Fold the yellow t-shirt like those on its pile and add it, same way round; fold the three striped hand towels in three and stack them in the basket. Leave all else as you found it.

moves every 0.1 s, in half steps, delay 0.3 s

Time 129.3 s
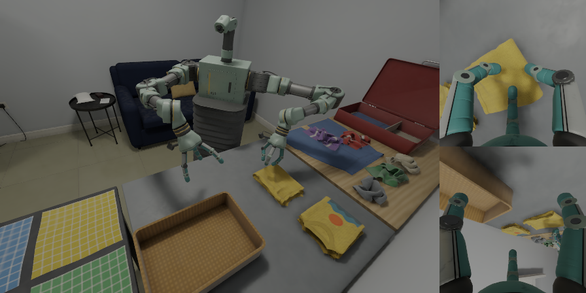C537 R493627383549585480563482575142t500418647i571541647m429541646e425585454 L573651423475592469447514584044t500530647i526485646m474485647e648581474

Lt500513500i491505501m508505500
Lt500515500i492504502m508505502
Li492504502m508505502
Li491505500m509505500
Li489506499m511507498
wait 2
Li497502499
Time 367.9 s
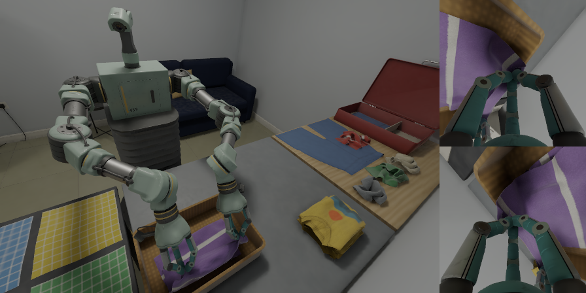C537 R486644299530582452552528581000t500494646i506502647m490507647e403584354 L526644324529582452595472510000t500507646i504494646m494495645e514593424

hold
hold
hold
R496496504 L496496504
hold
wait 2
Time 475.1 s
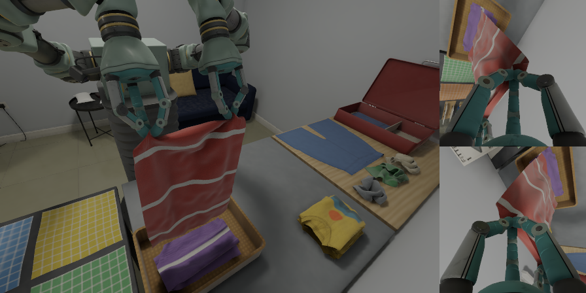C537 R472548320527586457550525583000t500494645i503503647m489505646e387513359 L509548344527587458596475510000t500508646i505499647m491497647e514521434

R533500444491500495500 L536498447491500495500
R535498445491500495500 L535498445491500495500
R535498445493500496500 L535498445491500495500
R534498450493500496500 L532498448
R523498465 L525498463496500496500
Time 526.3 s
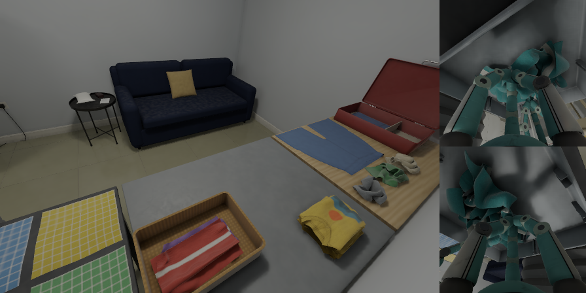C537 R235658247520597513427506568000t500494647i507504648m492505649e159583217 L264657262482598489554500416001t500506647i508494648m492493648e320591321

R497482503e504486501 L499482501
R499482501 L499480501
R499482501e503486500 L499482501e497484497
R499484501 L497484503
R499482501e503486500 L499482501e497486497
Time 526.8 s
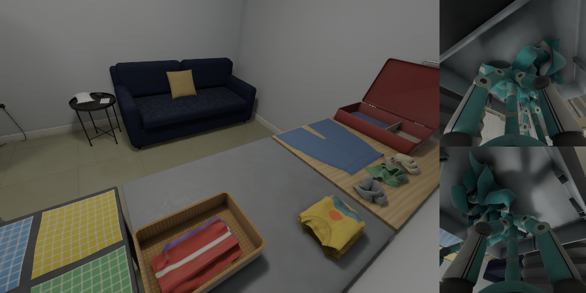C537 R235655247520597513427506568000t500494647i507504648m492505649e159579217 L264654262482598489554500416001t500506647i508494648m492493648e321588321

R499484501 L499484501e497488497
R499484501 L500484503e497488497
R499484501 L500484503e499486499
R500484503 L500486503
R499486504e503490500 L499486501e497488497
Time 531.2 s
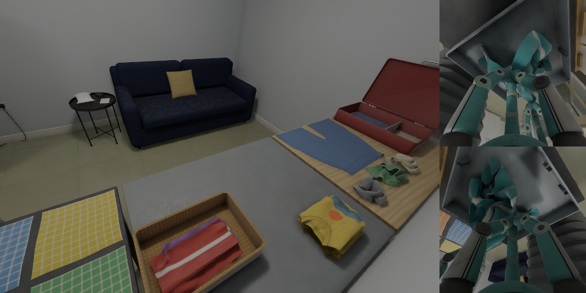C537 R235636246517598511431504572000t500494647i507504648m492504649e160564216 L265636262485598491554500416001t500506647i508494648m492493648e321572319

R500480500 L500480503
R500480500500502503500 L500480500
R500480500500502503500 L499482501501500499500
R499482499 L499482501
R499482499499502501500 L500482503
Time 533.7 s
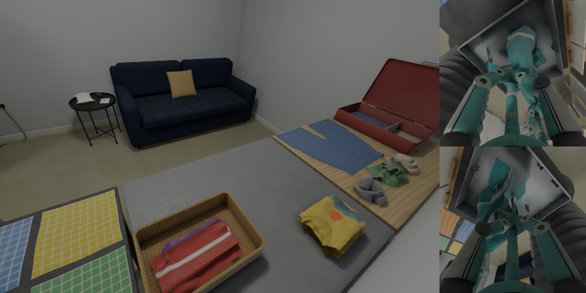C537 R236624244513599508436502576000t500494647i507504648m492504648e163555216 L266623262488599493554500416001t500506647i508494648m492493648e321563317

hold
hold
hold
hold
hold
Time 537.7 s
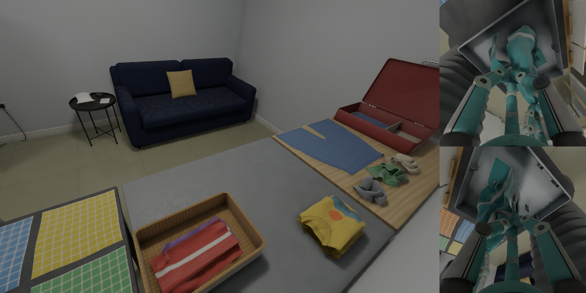C537 R236624244513599509436502576000t500494647i507504648m492504648e163555216 L266624262488599493554500416001t500506647i508494648m492493648e321563317

R503494497 L503494497
R504492493499502501500 L504492493
R505490491 L505490491
R506490490 L505490491
R506490490500502500500 L505490491
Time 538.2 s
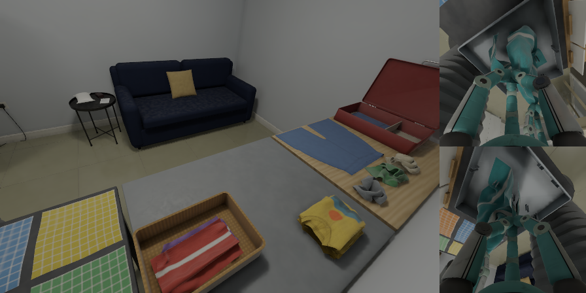C537 R236624244513599509436502576000t500494647i507504648m492504648e163555216 L266623261488599493554500416001t500506647i508494648m492493648e321563317

R506490490500502500500 L505490491
R506490490 L505490491
R506490490499502501500 L505490491
R506490490499504501500 L506490490
R506490490 L506490490
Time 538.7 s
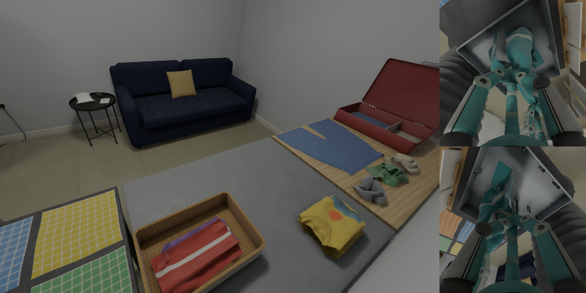C537 R238622242512599508436502577000t500494647i507504648m492504648e164554217 L268622259488599493554500416001t500506647i508494648m492493648e321562316

R505490488 L506490490
R505490488 L505490491
R505490488499502501500 L505490491
R506490490 L505490491501500499500
R506490490 L506490490
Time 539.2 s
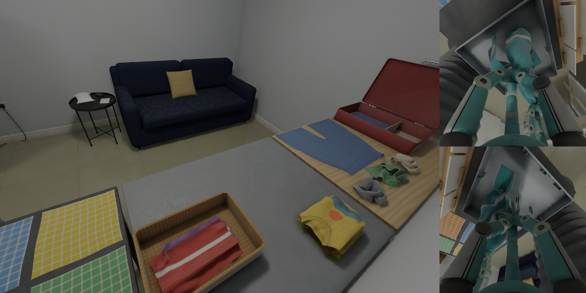C537 R239621239512599508438501578000t500494647i507504648m492504648e165552217 L269621257488599493554500416001t500506647i508494648m492493648e320561316

R506490490500502500500 L506492490
R506490490500502500500 L506492490
R506490490500504500500 L505492491
R506490490 L507490493499500499500
R506490490499502501500 L507490493
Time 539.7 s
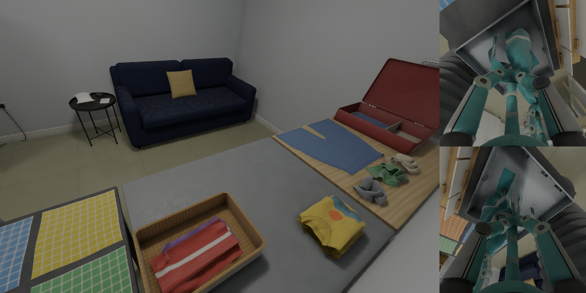C537 R240619237511599507438501579000t500494647i507504648m492504648e166551217 L270619255489599493554500416001t500506647i508494648m492493648e320560315

R506490490499502501500 L507490493
R506490490 L506490490
R505492488 L506490490
R502490491499502501500 L505488491
R501486496497502500500 L501486496500500497500
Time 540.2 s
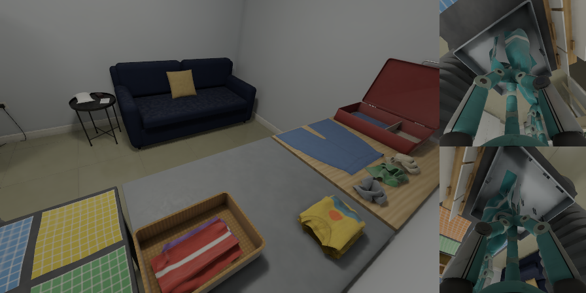C537 R242618235511599507440501580000t500494647i507504648m492504648e167550217 L272618253489599493554500416001t500506647i508494648m492493648e319558314

R500482497 L500484500
R500480500 L499482501
R499480501499502499500 L500480503499500499500
R499482501497502500500 L500480503499500499500
R497482500 L500480503
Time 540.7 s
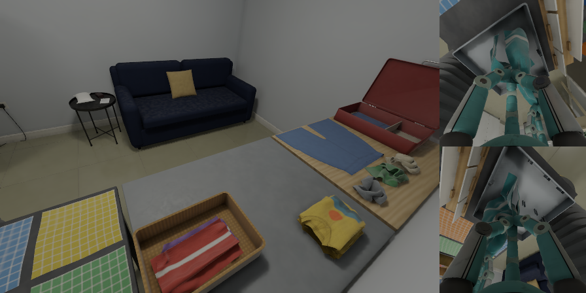C537 R243616233510599506441502581000t500494647i507504648m492504648e168549218 L273616251490599493554499416001t500506647i508494648m492493648e319557313

R497482500497502500500 L500480503499500499500
R497480500 L499480501498500496500
R499480501499502499500 L499480501
R499480501496502499500 L499482501
R499480501 L500482503499500499500
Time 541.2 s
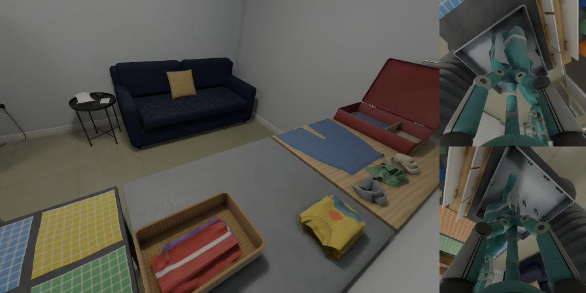C537 R243613232510599504441503581000t500494647i507504648m492504648e168547218 L273613251491599492554498416001t500506647i508494648m492493648e319555313

R499480501 L500482503499500499500
R499482501499502499500 L500480503
R499482501499502499500 L500480503497500497500
R497482500 L499480501
R497480500497502500500 L499480501
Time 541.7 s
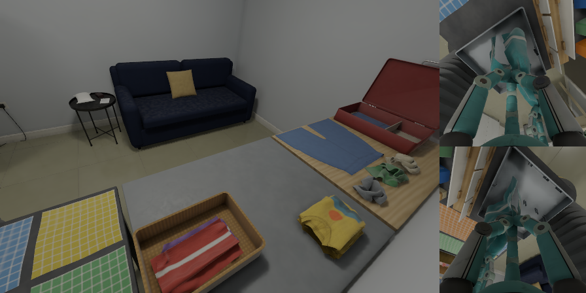C537 R243610232511599502442505582000t500494647i507504648m492504648e167544218 L273610251493599491554497416001t500506647i508494648m492493648e319552313

R497480500497502500500 L499480501500500497500
R499480501 L500480503500500497500
R499482501497502500500 L500482503
R499480501 L500482503497500497500
R497480500497502500500 L499482501
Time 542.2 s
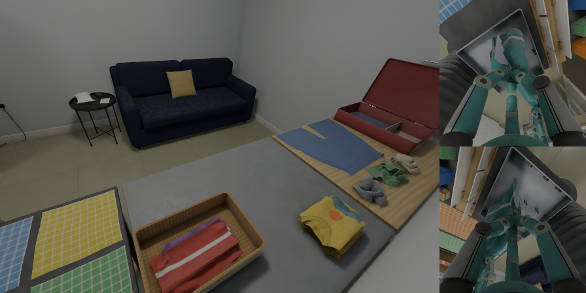C537 R243607232511599501443506582000t500494647i507504648m492504648e167542218 L274607251494599490554495416001t500506647i508494648m492493648e319550314

R497480500 L499480501
R497480500496502499500 L499480501499500499500
R499480501 L500480503500500497500
R499480501 L500480503
R499480501 L500480503498500496500
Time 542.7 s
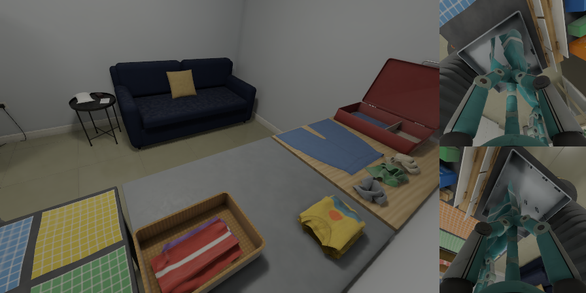C537 R243604231511599499444507583000t500494647i507504648m492504648e167540219 L274604251495599489554493416001t500506647i508494648m492493648e319548314

R497480500497502500500 L500480503
R497478500 L499480501
R497478500496502499500 L499480501499500499500
R499480501 L499482501499500499500
R499482501 L500482503497500497500
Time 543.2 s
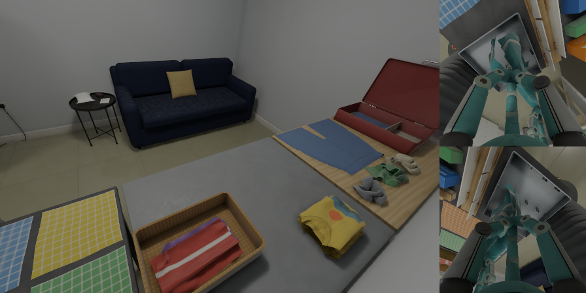C537 R243601231512599498445508583000t500494647i507504648m492504648e167538219 L274601251497599489553492416001t500506647i508494648m492493648e318545314

R500482500497502500500 L500482503
R497482500 L500480503
R499480501497502500500 L500480503499500499500
R497480500 L500480503
R499480501499502499500 L499480501498498496500
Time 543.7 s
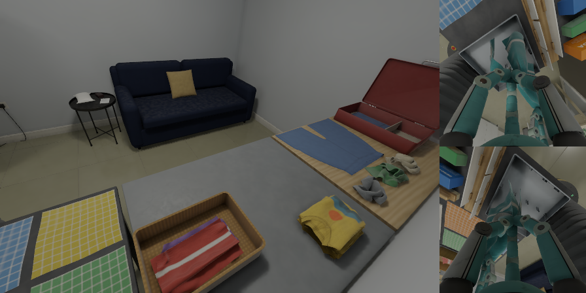C537 R243598231512599496446510583000t500494647i507504648m492504648e166536220 L275598251498599487553490416001t500506647i508494648m492493648e318543314

R499482501499502499500 L499480501
R499482501 L499482501
R497482500497502500500 L499484501499500499500
L500486503
R499490501
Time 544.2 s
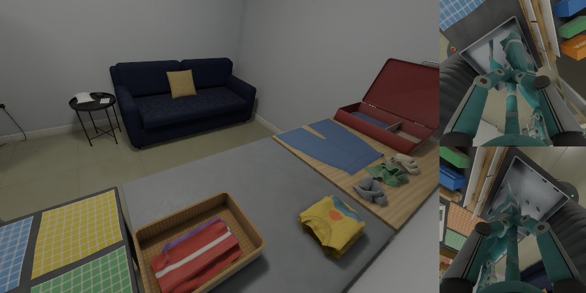C537 R243594231512599494447511584000t500494647i507504648m492504648e166533220 L275594251500599487554489416001t500506647i508494648m492493648e318541314

hold
hold
hold
hold
hold
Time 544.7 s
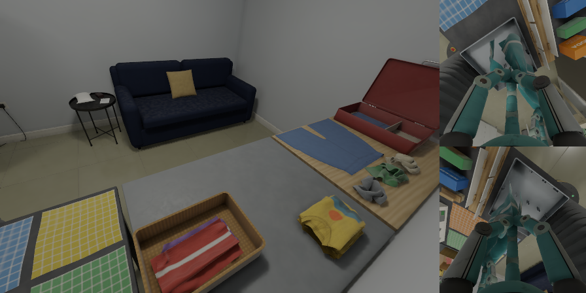C537 R243592230512599493447512584000t500494647i507504648m492504648e166532221 L275592251500599486554488416001t500506647i508494648m492493648e318539315

hold
hold
hold
hold
hold
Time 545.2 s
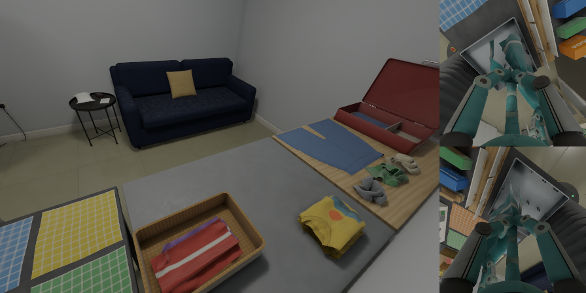C537 R243592230512599493447512584000t500494647i507504648m492504648e166532221 L275592251500599486554488416001t500506647i508494648m492493648e318539315

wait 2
R493484505 L498484506501500499500
R490470505499500501500 L498472511503500497500
R486458507497500503500 L498458514504500496500
R485454508498500506500 L498454517505500494500
R485452508498500506500 L498452517505500494500
R485452508499500507500 L500452518505500494500
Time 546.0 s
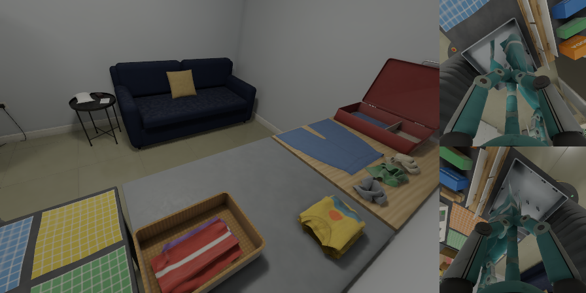C537 R242590230511599493447512584000t500494647i507504648m492504648e166531221 L275590252501599487554488416001t500506647i508494648m492493648e318538315

R485452508498500506500 L501452517505500494500
R482454511499500507500 L498454520
R477464520 L492464527504500496500
R471478530 L483478538
R464488540 L477488547
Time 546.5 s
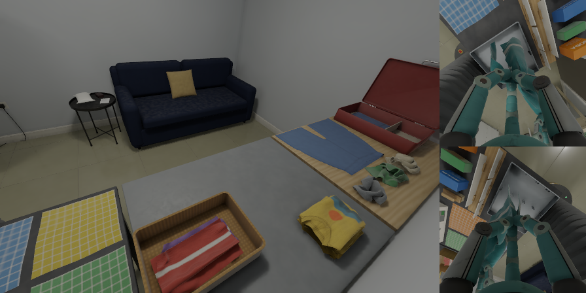C537 R239582232508599492447511584000t500494647i507504648m492504648e166524223 L275582255505599490553489416001t500506647i508494648m492493648e316531316

R460494545 L473492551501500501500
R459494546 L473494551
R459494546501500501500 L473494551
R460494545 L473494551501500501500
R460494545 L473494551
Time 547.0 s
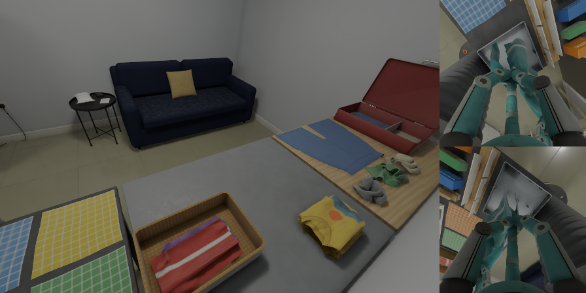C537 R234578237506599491446510584000t500494647i507504648m492504648e163521224 L272578262506599491553490416001t500506647i508494648m492493648e316527318

R460494545501500501500 L473494551
R462494543 L475494550503500500500
R472496534 L480496538
hold
R492498509
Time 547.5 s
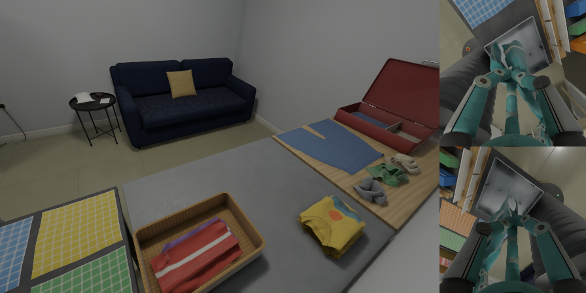C537 R226578246505600492446510584000t500494647i507504648m492504648e158520224 L268578271505600492553490416001t500506647i508494648m492493648e317527321

L499498504
hold
hold
hold
hold
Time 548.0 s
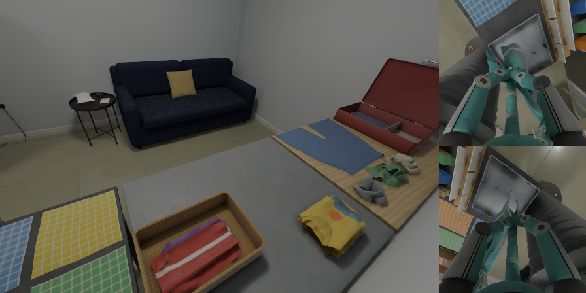C537 R224577249505600492446509584000t500494647i507504648m492504648e157520224 L266577275505600493553491416001t500506647i508494648m492493648e318527321

hold
B500501500
B500504500
B500508500
B500511500
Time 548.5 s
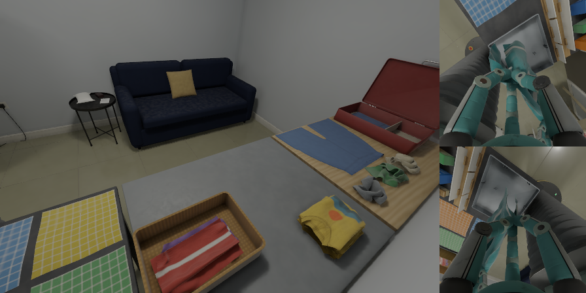C537 R223577249505600493446509584000t500494647i507504648m492504648e157520224 L266577275505600493553491416001t500506647i508494648m492493648e318527321

B500514500
B500517500
B500521500
B500524501
B500528501
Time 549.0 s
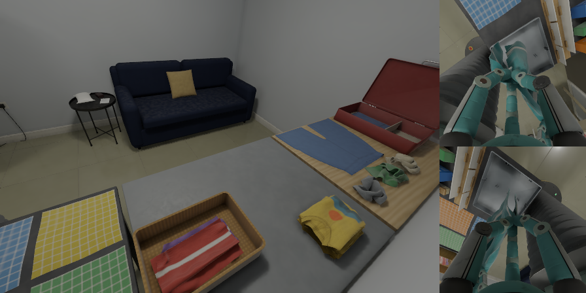C537 R227577251505600493446509584000t500494647i507504648m492504648e160520226 L270577277505600493553491416001t500506647i508494648m492493648e321527323

B500531501
B500534500
B501536500
B501539500
B500542501
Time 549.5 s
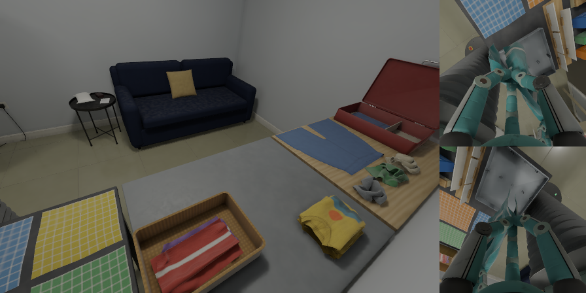C537 R239577258505600493446509584000t500494647i507504648m492504648e171520232 L281577284505600493553491416001t500506647i508494648m492493648e332527330

B500546501
B500548501
B500551500
B500553501
B501556501
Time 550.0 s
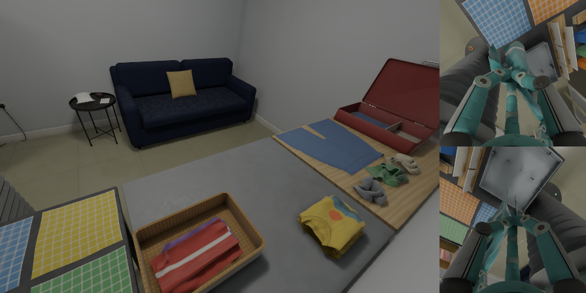C537 R256577269505600493446509584000t500494647i507504648m492504648e188520243 L298577295505600493553491416001t500506647i508494648m492493648e348527341

B501558501
B500561500
B500563500
B500565501
B501566501
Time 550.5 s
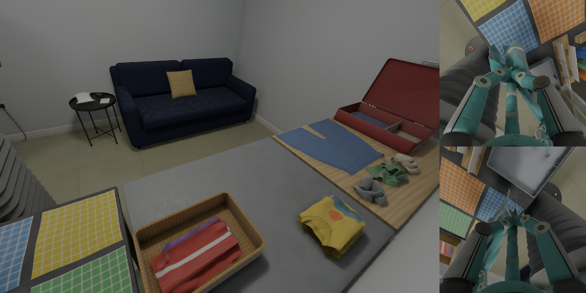C537 R280577283505600493446509584000t500494647i507504648m492504648e211520257 L322577309505600493554491416001t500506647i508494648m492493648e371527355

B500568501
R500498503 B500570501
B500572501
B501573501
B501574501
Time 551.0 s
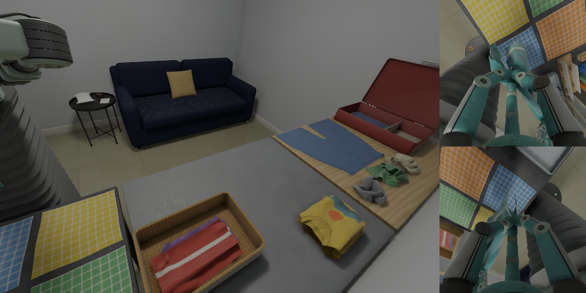C537 R305577299505600493446509583000t500494647i507504648m492504648e238520273 L347577325505600493554491416001t500506647i508494648m492493648e399527372

B500575501
B500576501
B500577501
B501578501
B500578501
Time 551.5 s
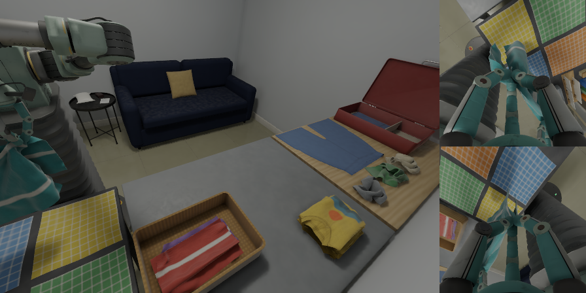C537 R339577320505600493445509583000t500494647i507504648m492504648e270520293 L381577346505600493554491416001t500506647i508494648m492493648e429527392

B500579501
B500579501
B501580501
B501579501
B501579501
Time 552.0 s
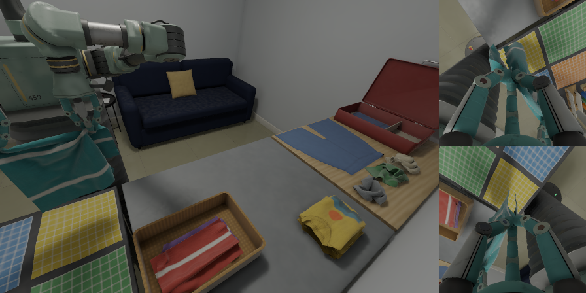C537 R372577341505600493445509583000t500494647i507504648m492504648e302520313 L414577367505600493554491417001t500506647i508494648m492493648e462527413

B500578501
B500578501
B500578501
B501577501
B500576501
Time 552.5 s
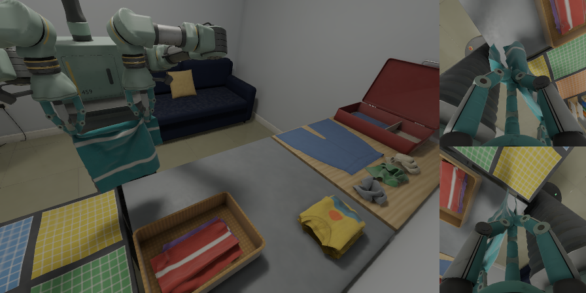C537 R406577362505600493445509583000t500494647i507504648m492504648e336520334 L448577389505600493555492417001t500506647i508494648m492493648e495527434

B500575501
B500574501
B501573501
B501571501
B501570501
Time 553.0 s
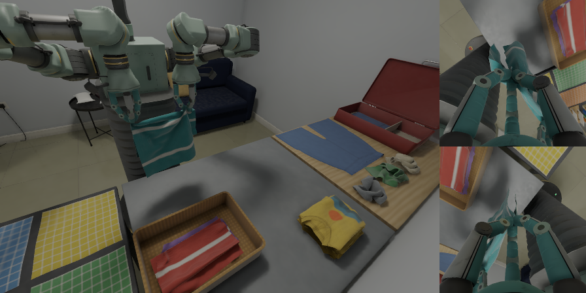C537 R438577383505600493445509583000t500494647i507504648m492504648e368520354 L480577409505600493555491417001t500506647i508494648m492493648e527527455

B500568501
B500566501
B500564501
B501562501
B500560500
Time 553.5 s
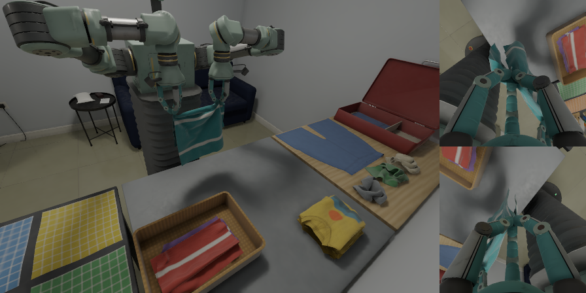C537 R467577401505600493444509583000t500494647i507504648m492504648e398520373 L509577428505600493555491417001t500506647i508494648m492493648e557527474

B500558500
B500556501
B501553501
B500550501
B500547500
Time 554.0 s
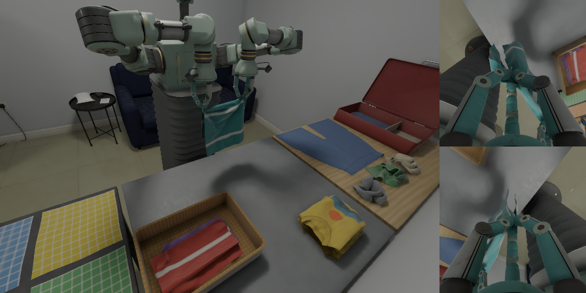C537 R493577418505600493444509582000t500494647i507504648m492504648e424520390 L534577445505600493555491417001t500506647i508494648m492493648e582527491

B500545501
B501542500
B500539501
B500536500
B500533501
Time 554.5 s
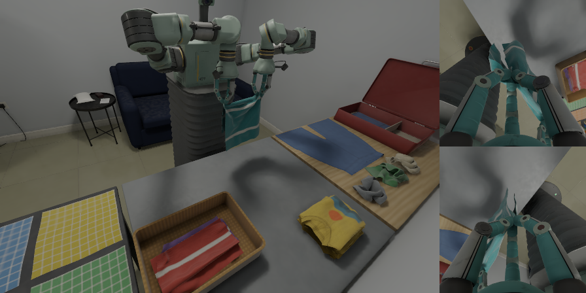C537 R513577431505600493444509582000t500494647i507504648m492504648e445520403 L555577458505600493556491417001t500506647i508494648m492493648e603527505

B501530500
B500527500
B500524500
B500520500
B500517500
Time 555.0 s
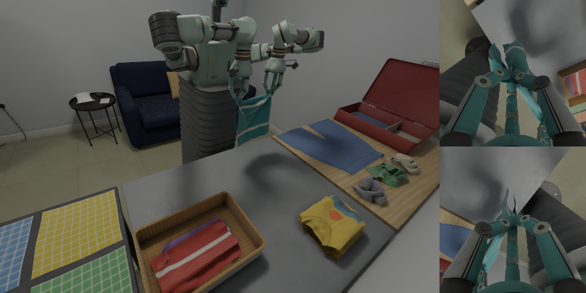C537 R527577440505600493444509582000t500494647i507504648m492504648e460520413 L569577468505600493556491417001t500506647i508494648m492493648e618527515

B500513500
B500510500
B500507501
hold
hold
